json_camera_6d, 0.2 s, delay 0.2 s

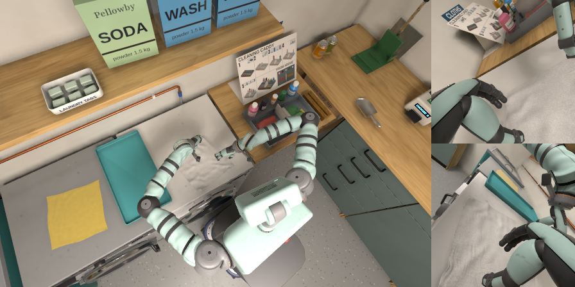R 46 78 1234, -13 41 90, -98 7 -18, 50, tips 12 8 104, 18 70 105, 4 71 105. L -102 13 1252, -4 37 93, -42 84 -35, 50, tips 13 -8 104, 18 -70 105, 3 -70 105. Base. Camera 1234, 4 -39 -92
{"right": {"position": [0.046, 0.078, 1.234], "rotation": [0.137, 0.911, -0.389, -0.982, 0.071, -0.178], "gripper": 0.050, "thumb": [0.012, 0.008, 0.104], "index": [0.018, 0.070, 0.105], "middle": [0.004, 0.071, 0.105]}, "left": {"position": [-0.102, 0.013, 1.252], "rotation": [0.905, 0.407, -0.124, -0.424, 0.837, -0.346], "gripper": 0.050, "thumb": [0.013, -0.008, 0.104], "index": [0.018, -0.070, 0.105], "middle": [0.003, -0.070, 0.105]}, "base": [0.000, 0.000, 0.000]}

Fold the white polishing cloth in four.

{"right": {"position": [0.039, 0.058, 1.223], "rotation": [-0.094, 0.917, -0.387, -0.991, -0.124, -0.055], "gripper": 0.050, "thumb": [0.013, 0.008, 0.104], "index": [0.018, 0.071, 0.105], "middle": [0.004, 0.071, 0.105]}, "left": {"position": [-0.125, 0.040, 1.217], "rotation": [0.988, 0.155, -0.013, -0.149, 0.916, -0.373], "gripper": 0.050, "thumb": [0.013, -0.008, 0.104], "index": [0.018, -0.071, 0.105], "middle": [0.003, -0.071, 0.105]}, "base": [0.000, 0.000, 0.000]}
